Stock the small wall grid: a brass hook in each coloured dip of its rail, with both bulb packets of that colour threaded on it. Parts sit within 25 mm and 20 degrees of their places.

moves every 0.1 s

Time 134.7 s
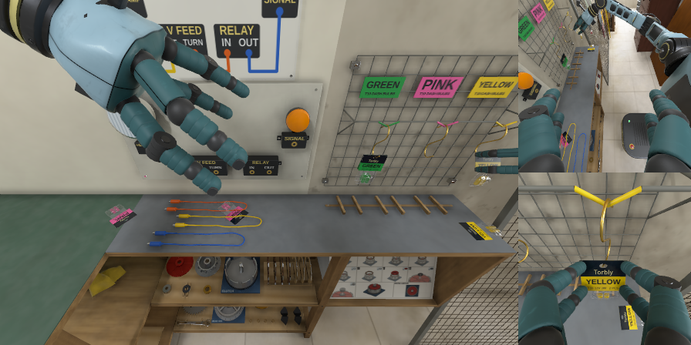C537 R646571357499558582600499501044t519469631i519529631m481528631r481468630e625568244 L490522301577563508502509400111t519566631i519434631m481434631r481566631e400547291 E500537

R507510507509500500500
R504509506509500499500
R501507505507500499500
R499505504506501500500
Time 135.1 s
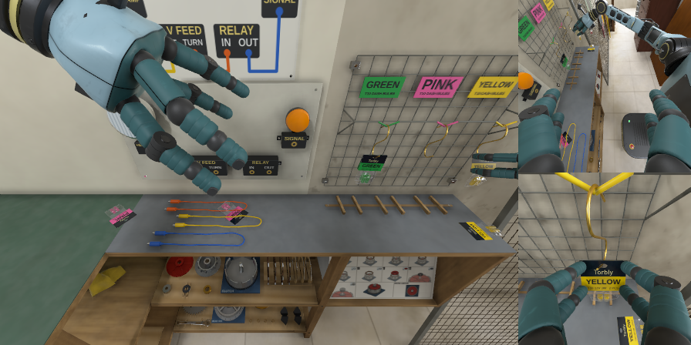C537 R648574359499550587600499501044t519469631i519529631m481528631r481468630e624573244 L490522301577563508502509400111t519566631i519434631m481434631r481566631e400547291 E500537

hold
hold
hold
hold
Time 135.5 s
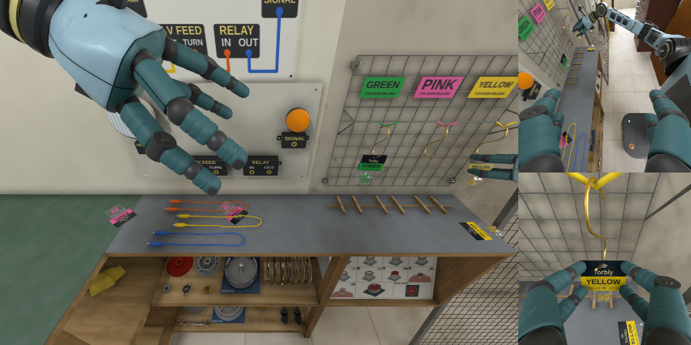C537 R648575360500547588600499500044t519468631i519529631m481528631r481468630e623575244 L490522301577563508502509400111t519566631i519434631m481434631r481566631e400547291 E500537

Rt500508499i500489498m500489498r500506500
Rt500501499i500498499m500499499r500500501
Rt500493500i500509500m500509500r500494500
Rt500491500i500513500m500513500r500491500
Rt500491500m500513500
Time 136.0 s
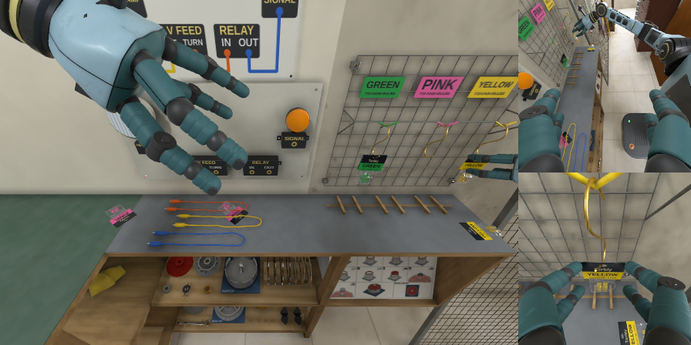C537 R648575360500547588600499500059t519462631i519536631m481536631r481462631e623575244 L490522301577563508502509400111t519566631i519434631m481434631r481566631e400547291 E500537

Rt500495500m500508500
Ri500503500m500503500
hold
hold
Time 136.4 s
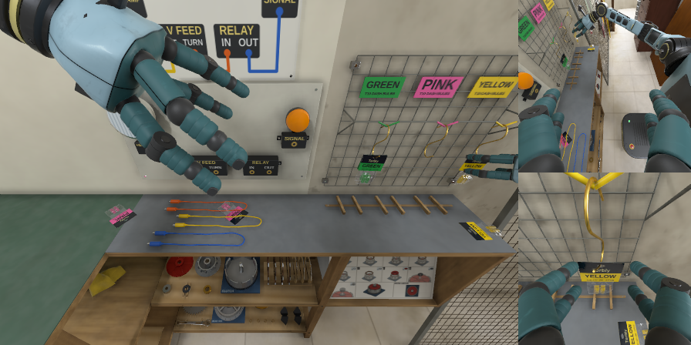C537 R648575360500547588600499500066t519459631i519541631m481541631r481459631e623575244 L490522301577563508502509400111t519566631i519434631m481434631r481566631e400547291 E500537

R499499498
hold
hold
hold
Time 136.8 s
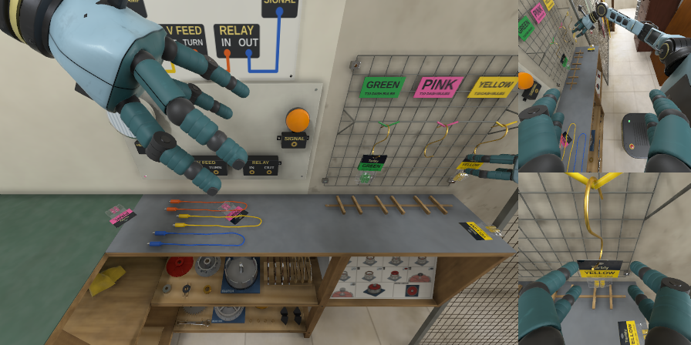C537 R648575360500547588600499500066t519459631i519541631m481541631r481459631e623575244 L490522301577563508502509400111t519566631i519434631m481434631r481566631e400547291 E500537

hold
hold
hold
hold
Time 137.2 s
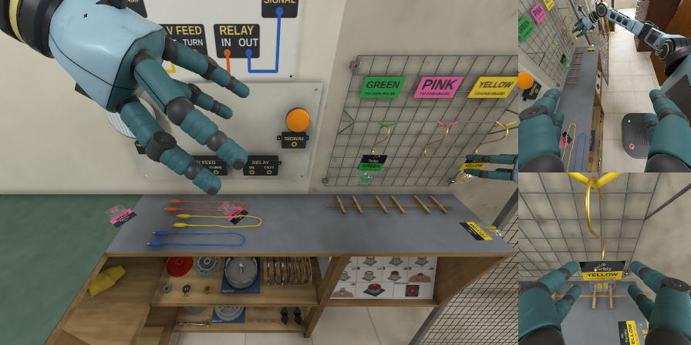C537 R648575360500547588600499500066t519459631i519541631m481541631r481459631e623575244 L490522301577563508502509400111t519566631i519434631m481434631r481566631e400547291 E500537

hold
R497497491500499499500 L493507501498496500500t500494500i500506500m500506500r500494500
R495497481499498499500 L485516504495491500500t500488500i500512500m500512500r500488500
R489504469498495500500 L474529508490483499500t500488500i500512500m500512500r500488500
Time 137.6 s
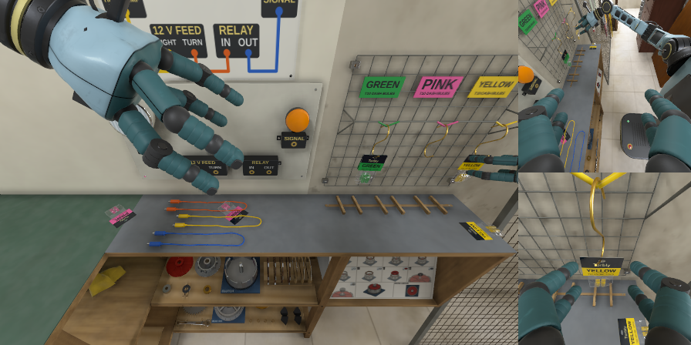C537 R647575357499547588600499502066t519459631i519541631m481541631r481459631e623577242 L488525302577563510508506400100t519558631i519441631m481441631r481559631e398548290 E500537

R483515459497492500500 L464539511486477498500t500489500i500511500m500511500r500489500
R475530453496488500500 L456549515481470497500t500489500i500511500m500511500r500489500
R470544450495485500500 L451556518478466496500t500489500i500511500m500511500r500489500
R466554452495483501500 L447560519475462494500t500499500i500501500m500501500r500499500
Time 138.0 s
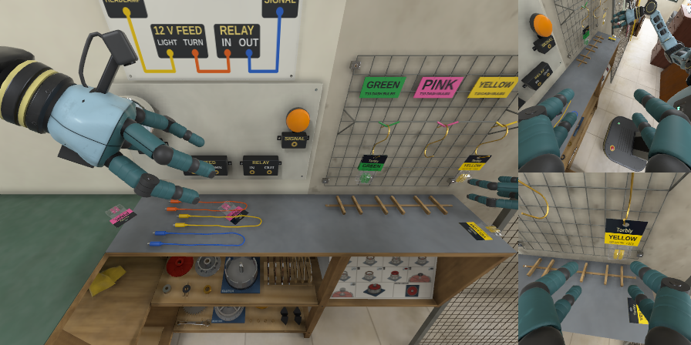C537 R639585343488551585599499514066t519459631i519541631m481541631r481459631e618589235 L475540308575563522539485409074t519544631i519454631m481454631r481546631e385557277 E500537

R463559456495482501500e475535469 L446561520473460492500t500492500i500513500m500513500r500487500
R457559461495480499500 L445561520471458490500t500497500i500504500m500504500r500496500
R450556466496479495500 L445560521469456489500
R441548473496477489500 L444559521467454487500t500494499i500509499m500509499r500491499
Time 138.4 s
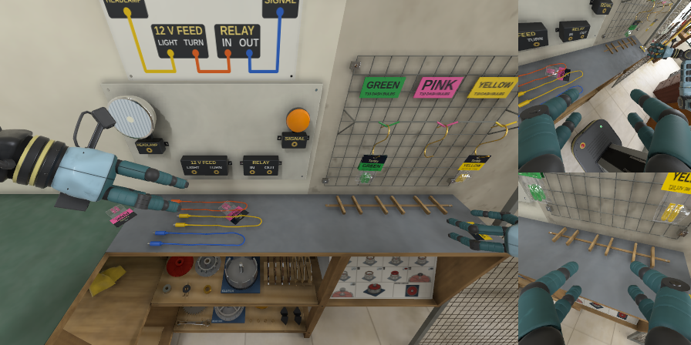C537 R625603331473555579594497534066t519459631i519541631m481541631r481459631e610600225 L457560316569564534570453446066t519541631i519459632m481459632r481541632e372557249 E500537

R432539481497476483500 L444557522466452485500t500500499i500500499m500500499r500500499e497464438
R424529489497475478500 L445554522466450483500t500501500i500499500m500499500r500501500
R419520494497474475500 L447550522466449482500i500496500m500496500r500504500
R416512499498473472500 L450546521466448481500
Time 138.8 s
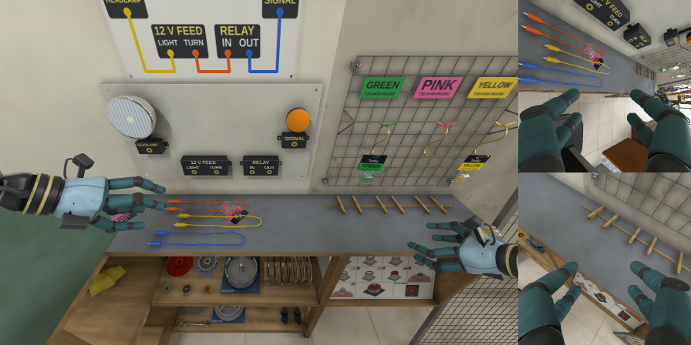C537 R602613328468565569578478558066t519459631i519541631m481541631r481459631e606603219 L440577324560566544571430509065t519541631i519460631m481460631r481540631e372547232 E500537

R415505503498472471500 L453541521467448480500
R414500507498471471500 L457536521468448480500
R414497509498471471500 L460532520468448480500
R419494510498472473500 L465527518471450481500
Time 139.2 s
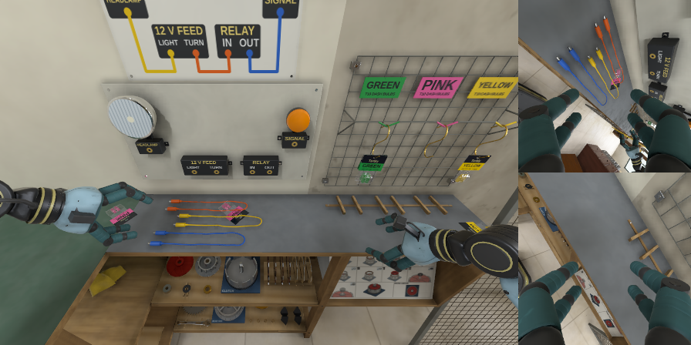C537 R574613330471577558546458578066t519459631i519541631m481541631r481459631e613596227 L426590330548572550532432566066t519541631i519459631m481459631r481541631e372543231 E500537

R428494509497474474500e519467574 L469522517473453482500
R432492509496475475500e493495583 L472518516475453482500e498509512
R430490511495473475500e468512593 L473515515475451481500
R426486514495471475500e451515597 L474514516475447481500
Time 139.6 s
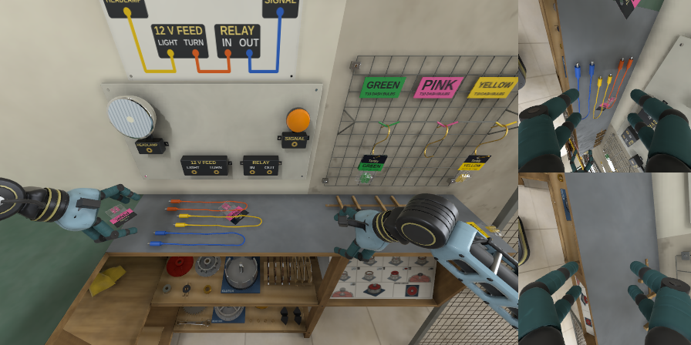C537 R552612333479586546510455589066t519459631i519541631m481541631r481459631e614592253 L417596336537578551478454586066t519541631i519459631m481459631r481541631e372545235 E500537

R426484515495471475500e443505593 L474512516476445481500
R435485513496475478500 L476510516477443482500
R449487510497480483500 L477508516479442482500
R466490506498486489500 L477508515481440483500
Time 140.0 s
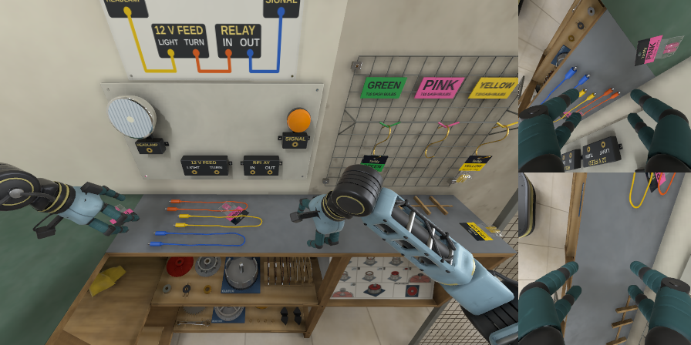C537 R532608337489592538476461589066t519459631i519541631m481541631r481459631e598593279 L409600341523585548423485562066t519541631i519459631m481459631r481541631e372553241 E500537

R482494502 L478508515484439484500
R493497500499496498500 L478508516486438485500
L479509517489438485500
L478511517492438486500
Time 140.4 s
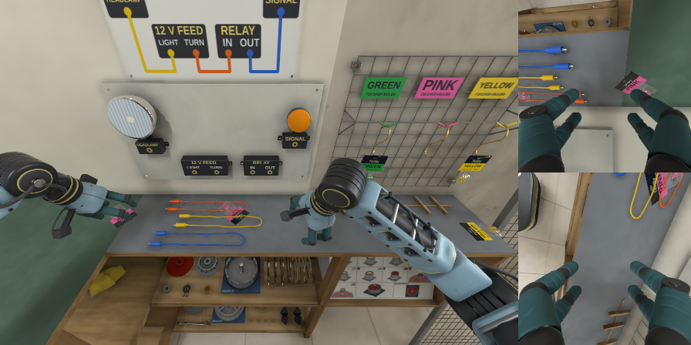C537 R529607338490593536470463588066t519459631i519541631m481541631r481459631e593591284 L401603346506590544400507500066t519541631i519459631m481459631r481541631e373566249 E500537

L478513518494437487500
L479514518497440488500
L480515517499444490500
L483516516501453493500
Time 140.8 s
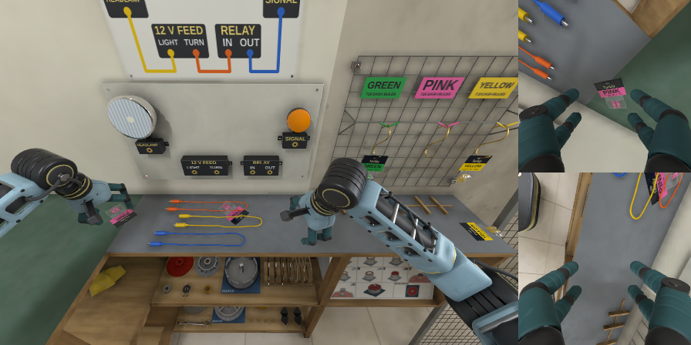C537 R529607338490593536470463588066t519459631i519541631m481541631r481459631e593591284 L393608352491592539423518439066t519541631i519459631m481459631r481541631e377574257 E500537

L487517513501465495500
L492515510502477497500
hold
L499504502501495500500
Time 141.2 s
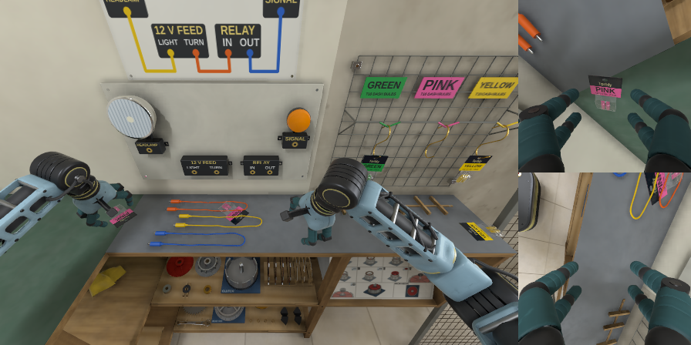C537 R529607338490593536470463588066t519459631i519541631m481541631r481459631e593591283 L390613355485592537441522422066t519541631i519459631m481459631r481541631e380578262 E500537

hold
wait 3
R501500499
R503500499 L502498498
hold
